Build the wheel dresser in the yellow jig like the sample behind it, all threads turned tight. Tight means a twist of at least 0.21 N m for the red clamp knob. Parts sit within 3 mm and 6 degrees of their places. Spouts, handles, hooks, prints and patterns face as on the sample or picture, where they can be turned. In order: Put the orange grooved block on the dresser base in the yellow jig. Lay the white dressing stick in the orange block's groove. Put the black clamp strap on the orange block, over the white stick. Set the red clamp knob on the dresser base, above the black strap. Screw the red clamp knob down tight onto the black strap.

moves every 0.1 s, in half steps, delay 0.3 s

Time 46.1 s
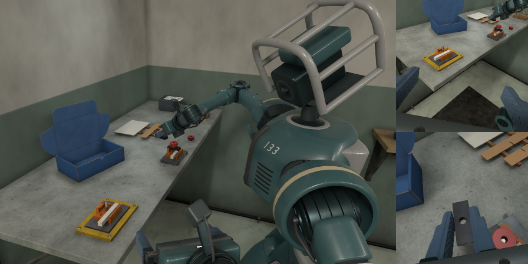C523 R465618507440562550564500577021e547576536 L492589342463533587593513535110e566622280

R472504387500484500500e409482437
R471504389500484500500e415484432
R471504389500484500500
R472506387499484502500
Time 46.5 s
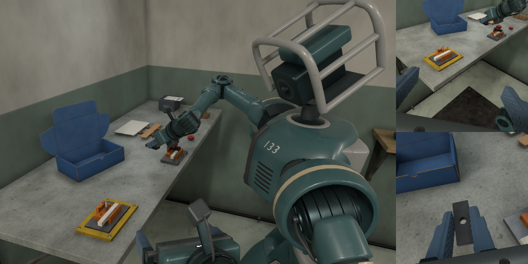C523 R459618482434562543554499584021e526569526 L492589342463533587593513535110e566621280

R472510387497484501500
R471512389498482499500e443500418
R473514390500482500500
R475512398500486500500
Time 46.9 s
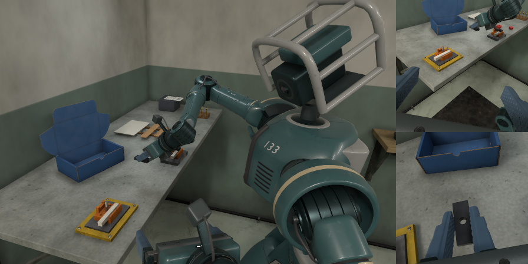C523 R453619458430562535545499590021e509567510 L492589342463533587593513535110e566621280

R479512413500488500500
R486510441500490500500
R492506464499494502500
R495504485
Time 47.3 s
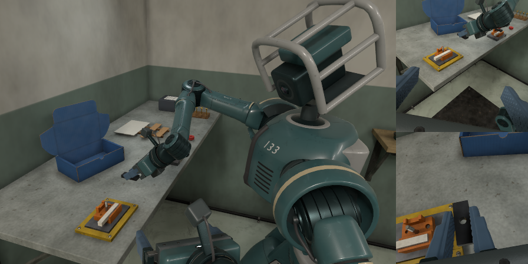C523 R448622435427562527534499594021e497569492 L492589342463533587593513535110e566622280

hold
hold
R500498500
hold
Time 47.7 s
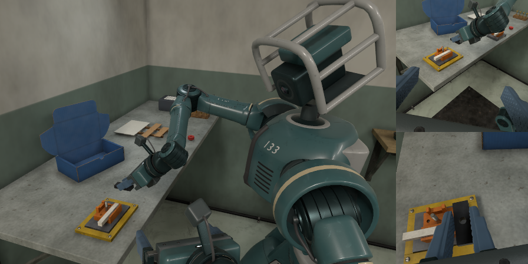C523 R446624425425562523530500596021e494571485 L492589342463533587593513535110e566622280

R496500495
R489500491
R477502480
R470504473
R466504468500498500500e491498466
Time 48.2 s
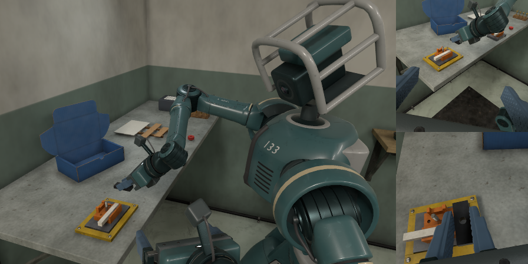C523 R445624425425562523530500596021e494571485 L492589342463533587593513535110e566622280

R466504468
R471506474
R480512480
R488516490
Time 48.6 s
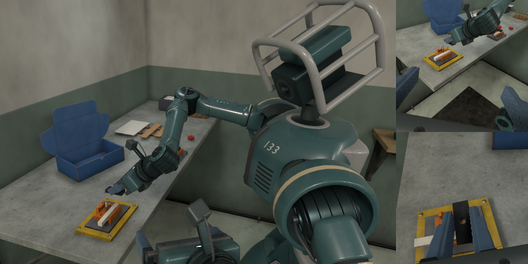C523 R439624420425562523529500596021e493571479 L492589342463533587593513535110e566622280

R495520497
R500520500
R503522499
R501524498
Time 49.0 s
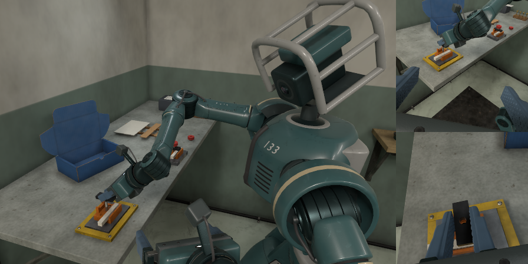C523 R434627415425562523529500596021e491573474 L492589342463533587593513535110e566622280

R500522500
R500516500
R500510500
R500504500
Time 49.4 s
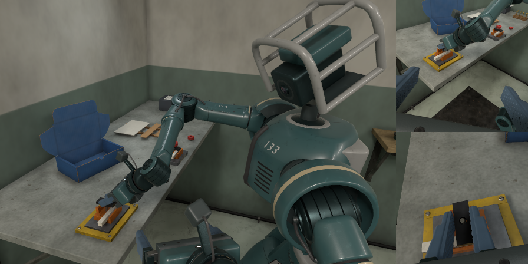C523 R434632415425562523529500596021e491576473 L492589342463533587593513535110e566622280

hold
hold
R500502500499500497516
hold
R500500500500500500500
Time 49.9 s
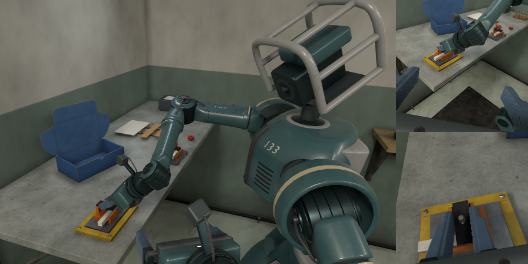C523 R434634415425562523529500596021e491577473 L492589342463533587593513535110e566622280

hold
R500496500
R500488500
R500472500
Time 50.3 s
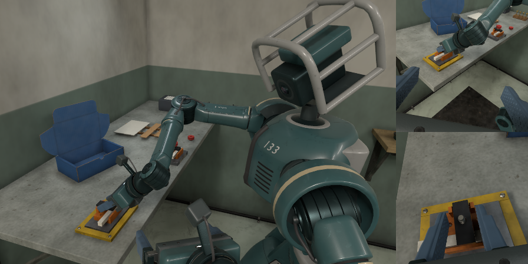C523 R434634415425563523529500596037e491577473 L492589342463533587593513535110e566622280

R501452503
R505440510499496497531
R511440524499492494500
R519448545498484492500
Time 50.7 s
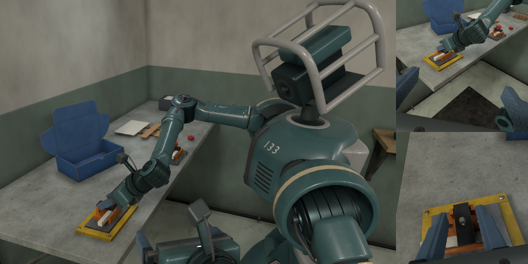C523 R434631415425562523529500596037e491576473 L492589342463533587593513535110e566622280

R527462565498476489500e540470601
R535476579497470486500e557476619
R539484584498468485500
R541490588499468483500
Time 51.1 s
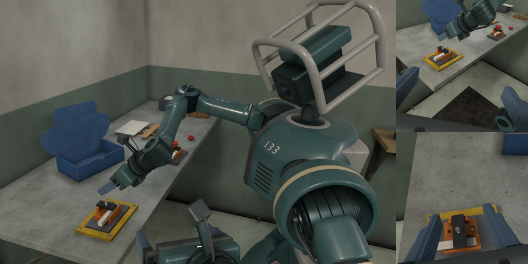C523 R437619420426565517522499597059e494569483 L492589341463533587593513535110e566622280

R543492589499468483500
R542494591502466482500
R542496591504466483500
R542498591504466483500e598514570
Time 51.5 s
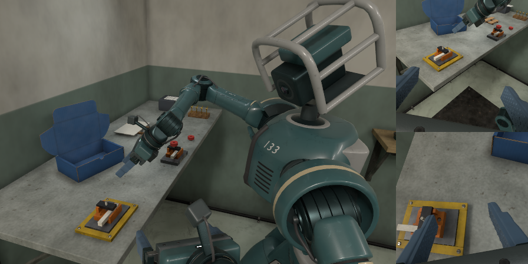C523 R445615438432573500499500600068e508566508 L492589342463533587593513535110e566622280

R543500592504466483500e593514555
R543502592506466483500
R543504592508466484500
R542506593510466485500
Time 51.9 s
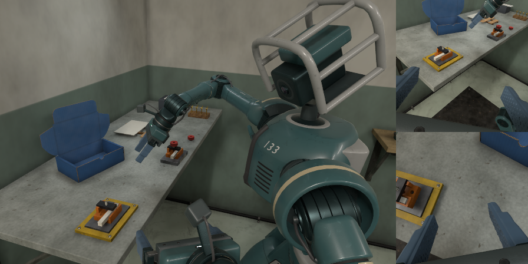C523 R454614458443581485474500597068e529569527 L492589342463533587593513535110e566622280

R544510595510466485500
R545512593510466485500
R544512595511466486500
R544514595511466486500
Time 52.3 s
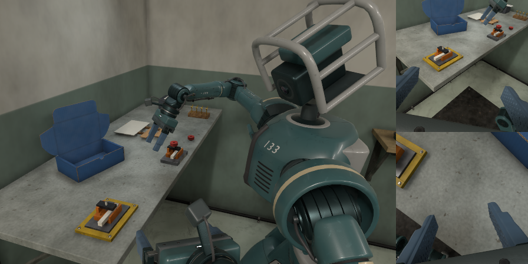C523 R463614478458588477451500587068e546574535 L492589342463533587593513535110e566621280

R544516595513466487500
R543518596515466488500
R543520596515466488500
R543522596514466490500
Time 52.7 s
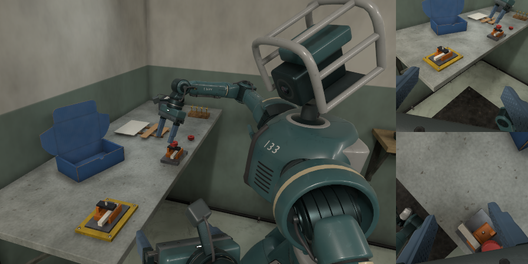C523 R472617498473593475431500573068e556578538 L492589342463533587593513535110e566621280

R543524596515466491500
R544526599515466491500
R542528598517466492500
R542530598516466494500
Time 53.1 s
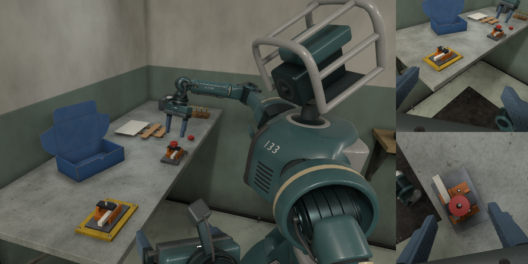C523 R481621519487597479415500553068e562580539 L492589342463533587593513535110e566621280

R542532598518466495500
R538532593517468496500
R533532583514472497500
R527526565511478498500
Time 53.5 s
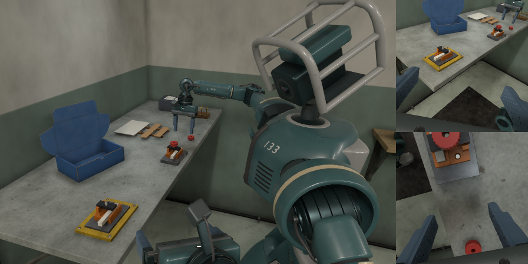C523 R490627540496599488405500530068e566582539 L492589342463533587593513535110e566621280

R518518542508484498500
R508508521506492499500
R502504508
hold
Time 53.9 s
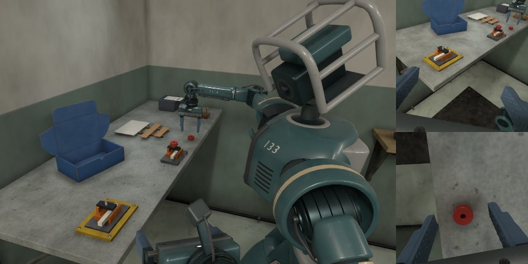C523 R497634558500600498401500510068e569583539 L492589342463533587593513535110e566621280

R500500500
hold
R500504500500500500487
R499512502
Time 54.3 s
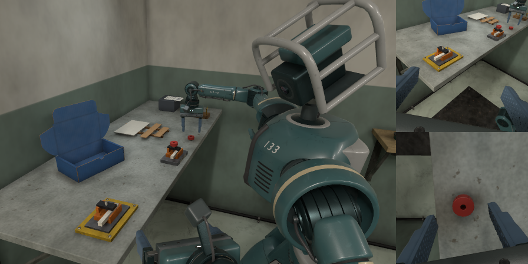C523 R498635561500600500400500507068e570583539 L492589342463533587593513535110e566621280

R499522502
R497532501
R497536501
R499536502
R500528500
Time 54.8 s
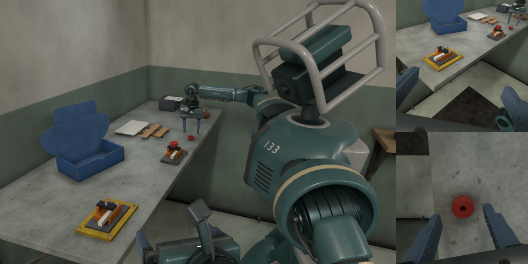C523 R498637561500600500400500507055e570583539 L492589342463533587593513535110e566621280

R500518500
R500510500501500503500
hold
R502500501500500500500
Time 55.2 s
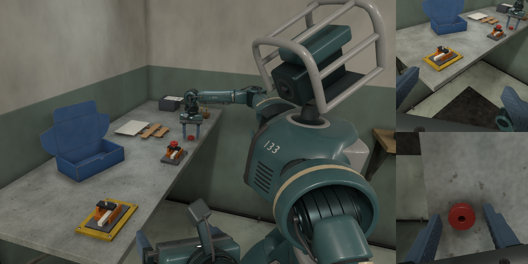C523 R498645561501600500400501507055e569583539 L492589342463533587593513535110e566621280

hold
R498500499500500500465
hold
hold
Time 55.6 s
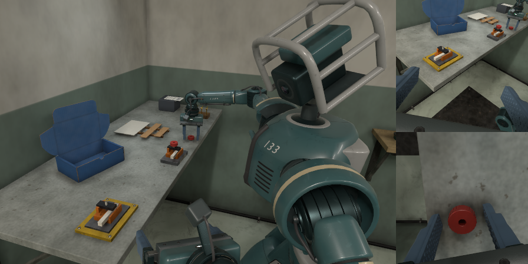C523 R498646561500600500400500507055e569583539 L492589342463533587593513535110e566621280

hold
hold
hold
hold
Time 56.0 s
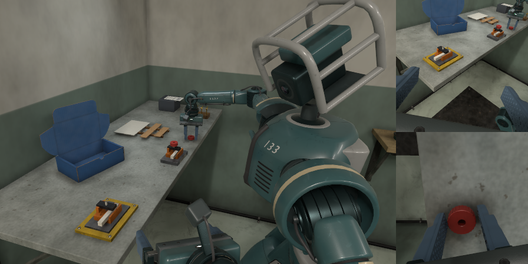C523 R497646561500600500400500507036e569583539 L492589342463533587593513535110e566621280

hold
R500492500
R498480496500498500500
R491464485500492500500
R483454470500486500500
R470448450498476499500
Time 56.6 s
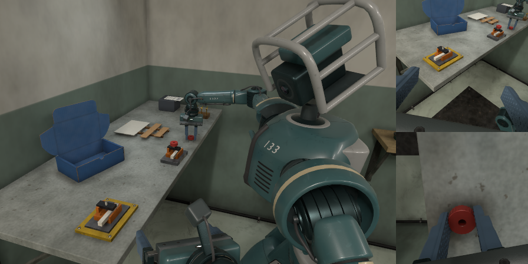C523 R498646561500600500400500507031e569583539 L492589342463533587593513535110e566621280

R461448435498468499500
R455452422498464499500
R454456416497462501500
R453460413498462499500
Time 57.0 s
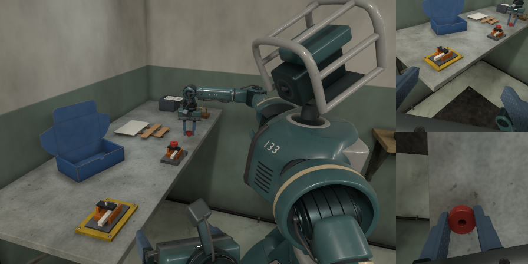C523 R494636555500600500400500496031e568582539 L492589342463533587593513535110e566621280

R452464412498462499500
R453468410498462499500e444484491
R453470410497462501500e441480488
R454474409497462501500e440482486
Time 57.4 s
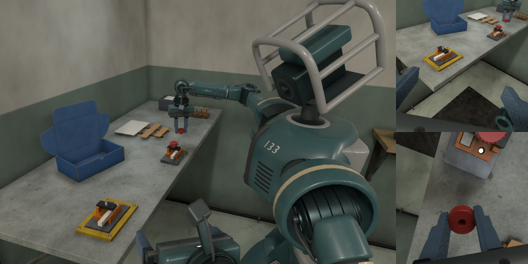C523 R485627537500600499405500469031e559581538 L492589342463533587593513535110e566621280

R455478407498462499500e438484482
R455480407500462500500e434482477
R453482406500462500500
R454486404500462500500
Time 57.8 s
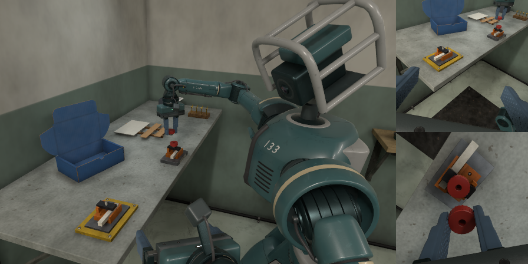C523 R475620518501600498418500443031e547577536 L492589342463533587593513535110e566621280

R457490404499462502500
R460492403499460502500
R460496403500460500500
R460498403500462500500
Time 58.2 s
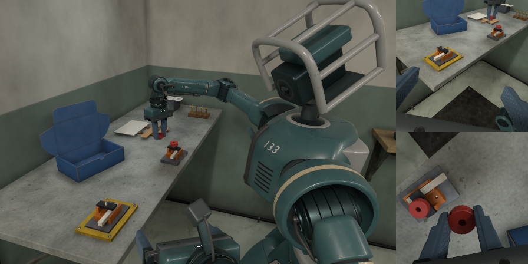C523 R465616497502600499437500422031e532574529 L492589342463533587593513535110e566621280

R463502403499462502500e437486443
R465508402499462502500
R464510401499462502500
R464514401500462500500
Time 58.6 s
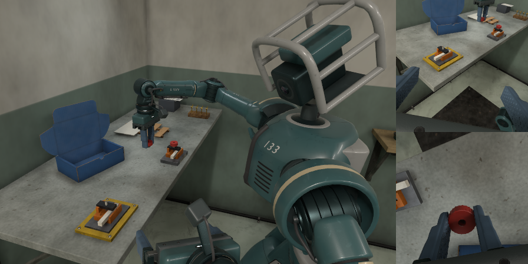C523 R457615476502600500462500407031e517572519 L492589342463533587593513535110e566621280

R465516402500462500500
R463516403499462502500
R459516405498462503500
R458516407499462502500
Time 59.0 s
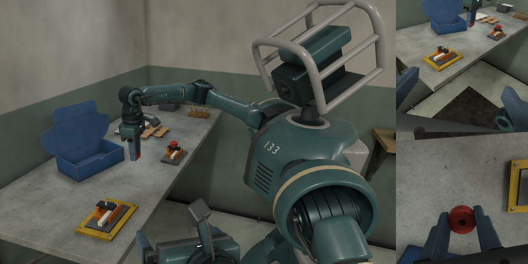C523 R450617455502600500490500400031e504571505 L492589342463533587593513535110e566622280

R457514408501462503500
R460512415501464503500
R464510427499470502500
R473506449499480502500
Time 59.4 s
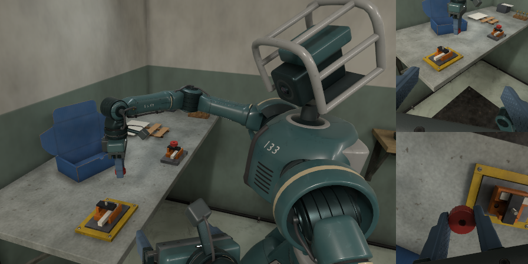C523 R441621434501600500519500402031e495573486 L492589342463533587593513535110e566622280

R483504470499488502500
R493502488499494502500
R497500498
hold
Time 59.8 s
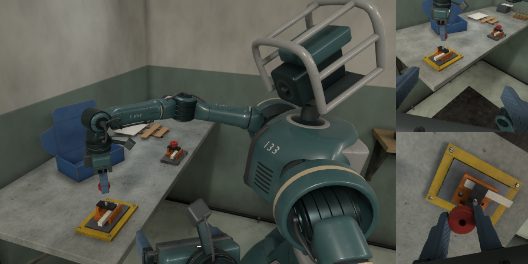C523 R434623418501600500540500408031e490574468 L492589342463533587593513535110e566622280

hold
R505502496500502500500
R510508492500504500500
R514514490502506501500
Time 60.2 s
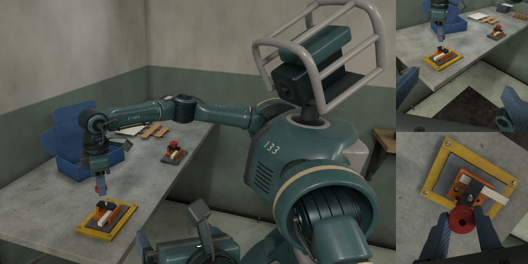C523 R433623417500600499542499409031e490574466 L492589342463533587593513535110e566622280

R516518489502508501500
R512520493500506500500
R505520496
R501520498
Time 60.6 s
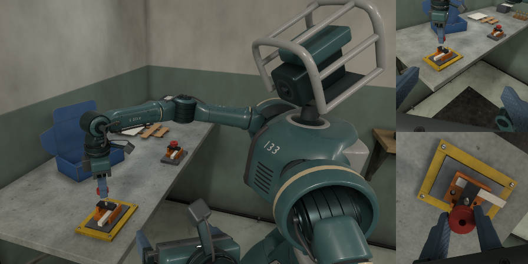C523 R435625415500600500540500408031e490575466 L492589342463533587593513535110e566622280

R500518500
R500512500
R500508500
R500504500
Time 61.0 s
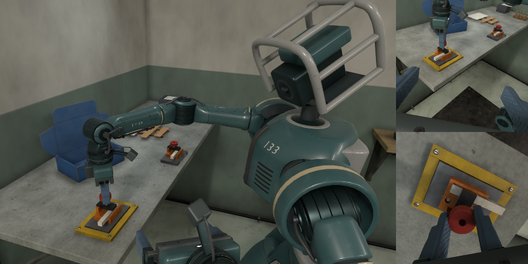C523 R436629414500600500537500407031e490577467 L492589342463533587593513535110e566622280

hold
hold
R500502500500528500500
R500502500500558500500
